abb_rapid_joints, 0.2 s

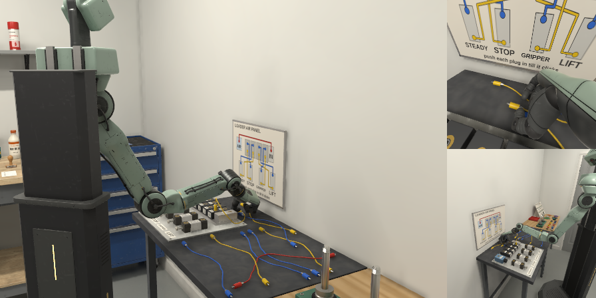R joints 46 21 82 23 -63 11, 620 -391 8, 37 31 -87, 64 -77 0, 13, tips 23 34 129, 23 79 131, 8 52 90, -13 48 80. Torso joints 668. Base. Camera -1187 -768 651, 95 24 -19, 25 -97 0
MoveAbsJ [46.1,21.2,81.7,22.5,-62.7,11.1], vmax, fine, tool0;
g_MoveTo 12.5;
Set_thumb [22.5,33.8,128.6];
Set_index [23.4,78.7,130.7];
Set_middle [8.0,52.1,89.7];
Set_ring [-13.4,48.2,79.6];
Set_torso [668.4];
Set_base [0.0,0.0,0.0];

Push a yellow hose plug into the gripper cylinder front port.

MoveAbsJ [45.4,21.3,81.4,22.0,-62.2,11.7], vmax, fine, tool0;
g_MoveTo 11.7;
Set_thumb [22.5,34.8,128.6];
Set_index [23.4,77.7,130.7];
Set_middle [8.0,52.2,89.8];
Set_ring [-13.4,48.3,78.9];
Set_base [0.1,0.0,0.0];
